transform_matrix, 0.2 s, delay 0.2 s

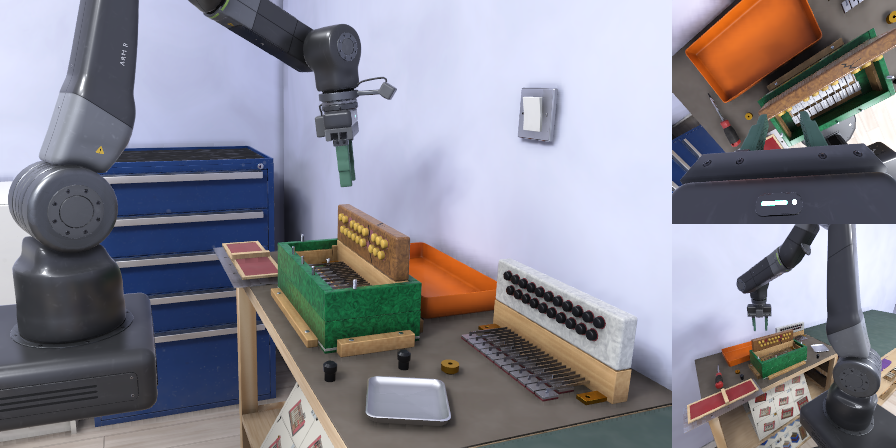R 522 100 224, 12 -3 -99, -44 -90 -3, 46. Base. Camera 161 -893 387, 32 92 -23, 95 -32 1
matrix: 0.889 -0.441 0.124 0.522 -0.441 -0.897 -0.026 0.100 0.123 -0.032 -0.992 0.224; gripper: 0.046
base: 0.000 0.000 0.000

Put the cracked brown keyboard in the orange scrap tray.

matrix: 0.339 -0.940 0.035 0.529 -0.940 -0.340 -0.017 0.043 0.028 -0.027 -0.999 0.224
